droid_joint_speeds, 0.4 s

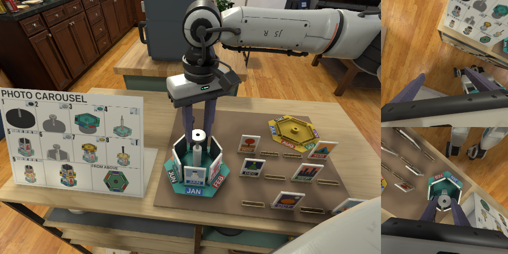R joints 100 46 -93 106 -82 92 63, 441 -203 998, 0 0 -100, 5 100 0, 41. L joints -15 132 29 95 131 -94 23, 403 362 1175, 0 0 -100, 0 -100 0, 128. Torso joints 376. Base. Head -26 44. Camera 144 -36 1349, 65 -32 -69, -44 -90 0

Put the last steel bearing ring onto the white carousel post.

[-0.05, 0.00, -0.07, 0.02, -0.06, -0.10, 0.01, 0.74, 0.00, 0.00, 0.00, 0.00, 0.00, 0.00, 0.00, 0.00, -0.001, 0.000, 0.000, 0.000, 0.00, 0.00]
